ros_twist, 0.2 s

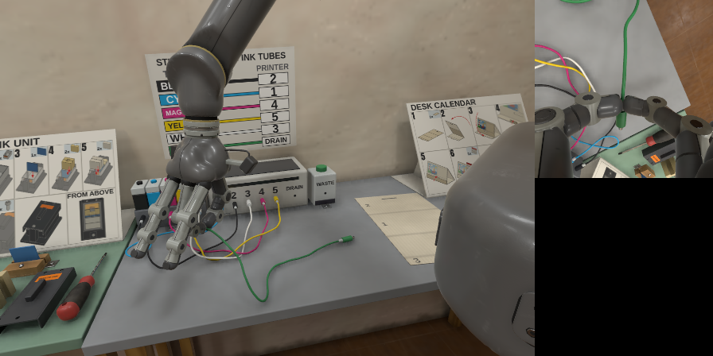R 551 96 125, 2 13 -99, -34 93 12, 0, tips 0 -14 158, 30 117 163, 0 9 161, -30 120 161. Base. Camera 122 332 405, 67 -64 -36, -71 -71 -6

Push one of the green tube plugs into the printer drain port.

twist: {linear: {x: -0.118, y: -0.250, z: 0.007}, angular: {x: 0.17, y: -0.01, z: -0.81}}
gripper: {position: 0.000}
thumb: {thumb_x: 0.000, thumb_y: 0.000, thumb_z: 0.000}
index: {index_x: 0.000, index_y: 0.000, index_z: 0.000}
middle: {middle_x: 0.000, middle_y: 0.000, middle_z: 0.000}
ring: {ring_x: 0.000, ring_y: 0.000, ring_z: 0.000}
cmd_vel: {linear: {x: 0.000, y: 0.000}, angular: {z: 0.00}}
